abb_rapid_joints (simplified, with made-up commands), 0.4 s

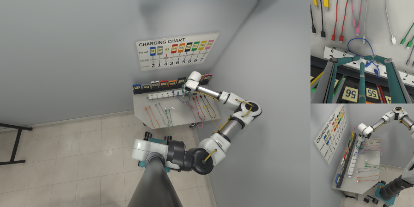R joints 92 45 -107 111 83 -72 -32, 562 -167 93, 6 3 -100, -18 98 2, 16, tips 0 -15 200, 12 7 199, -12 7 199. Torso joints 437. Base. Camera 37 2 1086, 35 8 -93, 20 -98 -1
MoveAbsJ [92.0,44.6,-106.6,111.3,82.6,-72.4,-32.1], v10, fine, tool0;
g_MoveTo 16.1;
Set_thumb [0.0,-15.0,199.6];
Set_index [12.3,7.2,199.4];
Set_middle [-12.2,7.1,199.4];
Set_torso [437.2];
Set_base [0.0,0.0,0.0];

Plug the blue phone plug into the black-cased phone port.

MoveAbsJ [90.3,38.0,-105.1,108.8,79.0,-74.5,12.8], v150, fine, tool0;
g_MoveTo 18.5;
Set_thumb [0.0,-16.1,200.2];
Set_index [13.4,7.9,199.9];
Set_middle [-13.4,8.0,199.9];
Set_torso [435.4];
